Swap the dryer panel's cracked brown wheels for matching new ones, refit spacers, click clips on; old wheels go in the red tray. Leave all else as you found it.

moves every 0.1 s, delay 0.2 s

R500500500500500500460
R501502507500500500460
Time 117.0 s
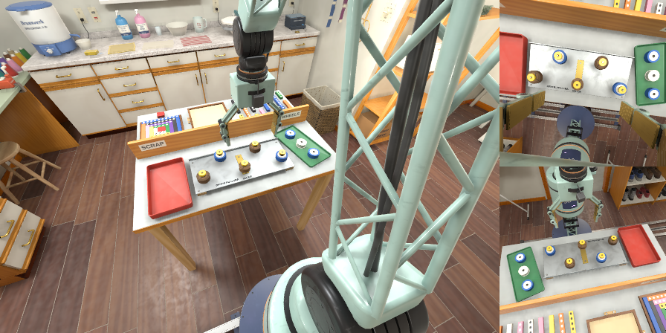C550 R501624393500600500595500533176e524449320

R503505518500500500460
R505510533
R506514545500500500460
R507517551500500500460
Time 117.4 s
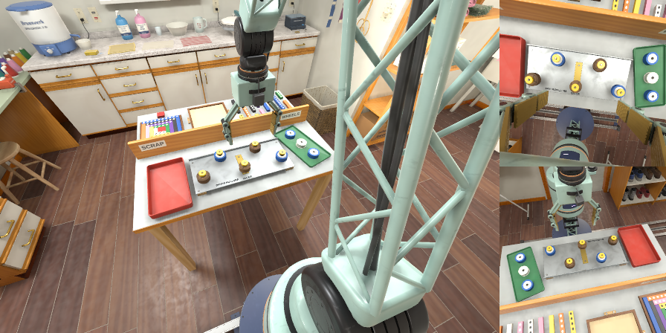C550 R502625398500600500595500533158e524450323

R508520553501500500460
R507522546502500500460
R506524536502500500460
R503522523503500499460
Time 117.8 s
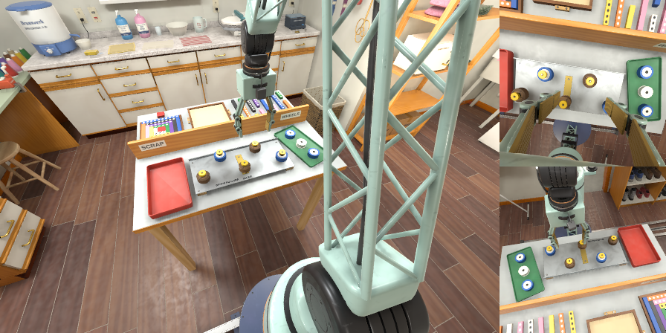C550 R505633418500600498595501533108e524459341

R502518512503500499460
R501511503
hold
hold
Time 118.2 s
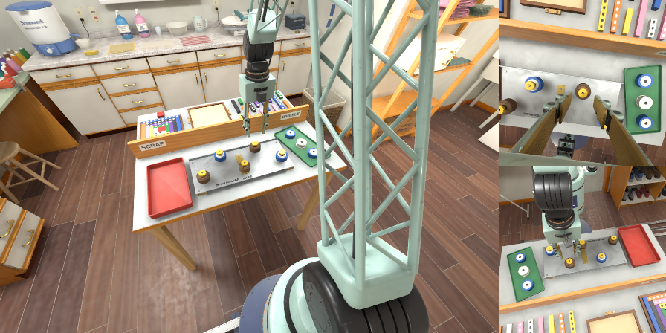C550 R506640427500600498595501533058e523467353

hold
R499501500
R499508501
R500516500
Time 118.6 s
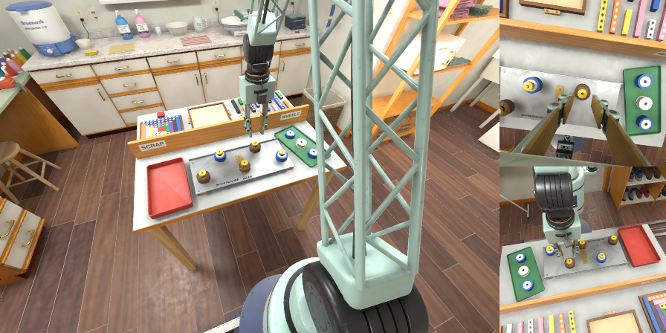C550 R507642427500600500595500533047e523467353

R500524500
R500527500
R499528501
R500526500
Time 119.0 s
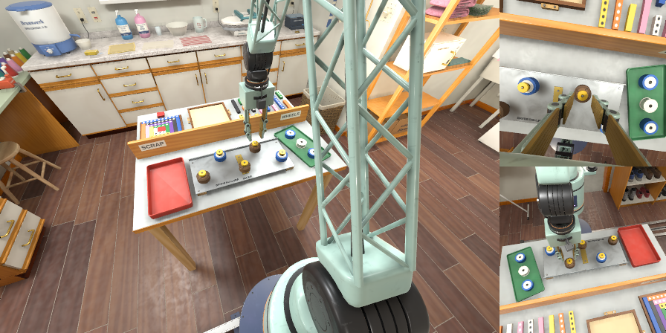C550 R506647427500600500595500533047e522470357

R500515499
hold
hold
R500500500500500500472
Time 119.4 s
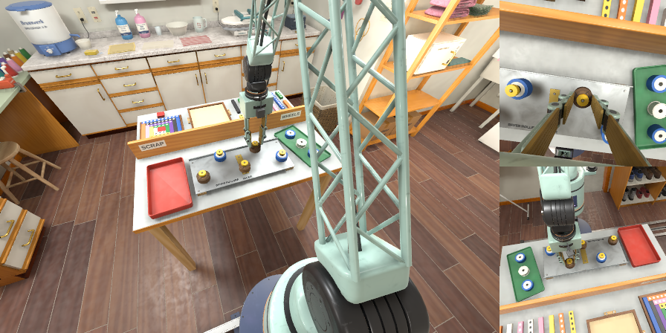C550 R506658427500600500595500533047e520475363

hold
R500500500
hold
hold
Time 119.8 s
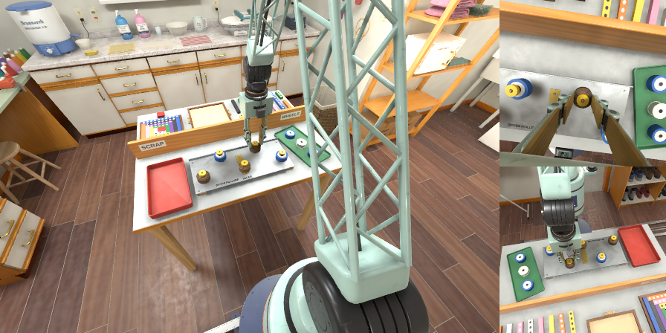C550 R506658427500600500595500533047e520475363

hold
hold
hold
R500492500
R503484501
